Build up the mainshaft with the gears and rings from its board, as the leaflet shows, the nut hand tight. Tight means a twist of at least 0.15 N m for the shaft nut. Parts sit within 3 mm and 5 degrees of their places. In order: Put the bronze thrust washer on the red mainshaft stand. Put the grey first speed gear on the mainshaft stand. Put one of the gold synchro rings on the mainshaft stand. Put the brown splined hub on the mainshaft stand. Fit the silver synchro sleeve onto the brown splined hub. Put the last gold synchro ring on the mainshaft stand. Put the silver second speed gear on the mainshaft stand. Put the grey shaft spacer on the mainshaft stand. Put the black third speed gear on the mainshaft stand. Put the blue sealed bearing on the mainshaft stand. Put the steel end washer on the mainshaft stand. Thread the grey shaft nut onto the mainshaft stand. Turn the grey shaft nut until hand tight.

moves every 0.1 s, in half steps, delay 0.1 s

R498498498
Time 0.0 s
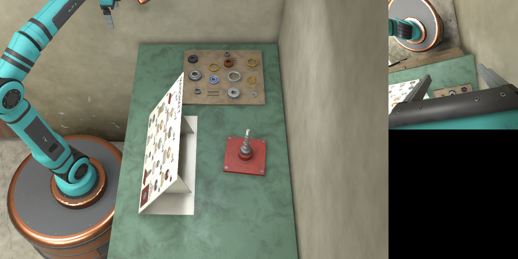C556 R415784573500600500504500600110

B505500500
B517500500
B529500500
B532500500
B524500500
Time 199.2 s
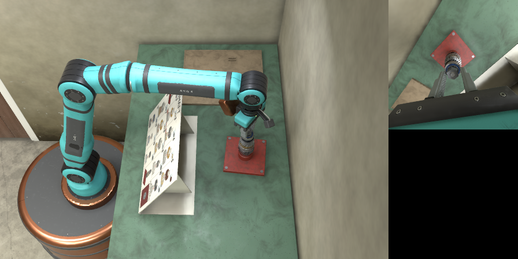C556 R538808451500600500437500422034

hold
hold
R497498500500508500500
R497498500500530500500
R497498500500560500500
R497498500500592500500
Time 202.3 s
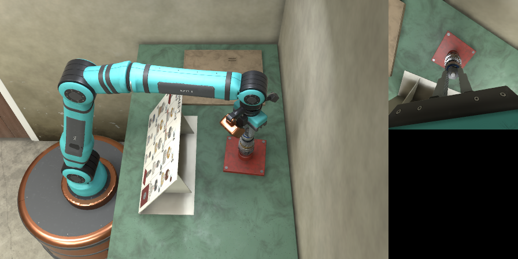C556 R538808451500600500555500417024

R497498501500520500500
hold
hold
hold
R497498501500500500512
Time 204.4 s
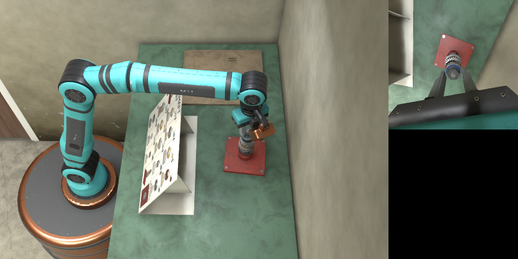C556 R538808452500600500586500551036

R497498500500364500500
R497498500500364500500
R498498501500366500500
R498498500500366500500
R498498500500366500500
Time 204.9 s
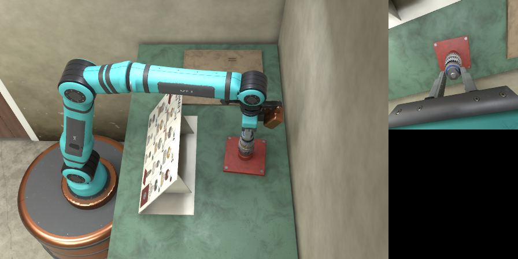C556 R538808452500600500500500600036

R498498500500364500500
R497496501500364500500
R499496502500366500500
R499498501500366500500
R498498501500366500500
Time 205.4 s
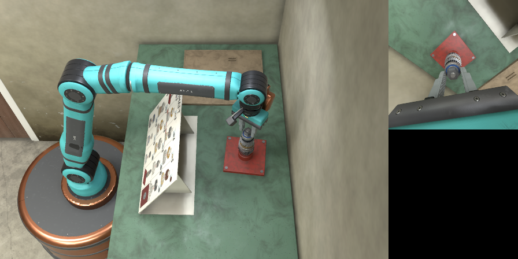C556 R538808452500600500414500552036

R498498501500364500500
R498498500500366500500
R498498500500366502500
R498498499499380502500
R497498501500414500500
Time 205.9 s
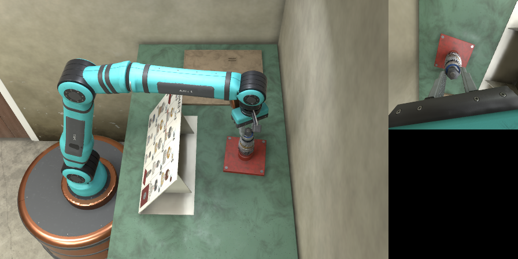C556 R538808452500600500412500453036

R497496500500452500500
R499496501500480500500
hold
R498498501
R497498500500500500465
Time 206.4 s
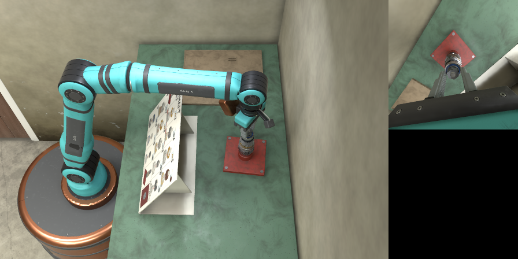C556 R538808452500600500437500422036

hold
hold
hold
hold
hold
hold
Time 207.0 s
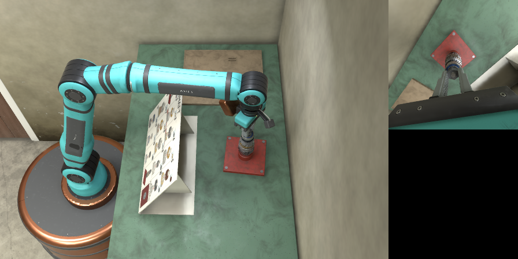C556 R538808452500600500437500422024

hold
R497496500500512500500
R497496500500544500500
R497498500500578500500
R497498500500608500500
R497498500500624500500
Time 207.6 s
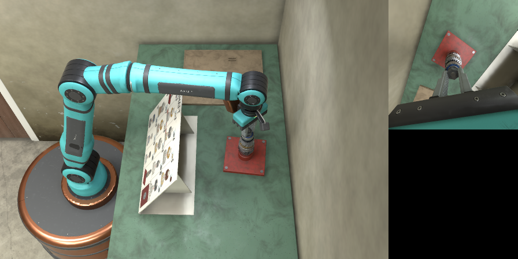C556 R538808452500600500417500444024

R497498501500634500500
R496498501500636500500
R496498500500636500500
R496498500500636500500
R496498499500638500500
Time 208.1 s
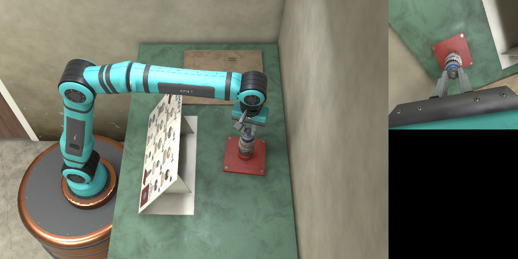C556 R538808452500600500408500540024

R496498500500638500500
R496498501500636500500
R496498499500636500500
R496498500500636500500
R496498501500638500500
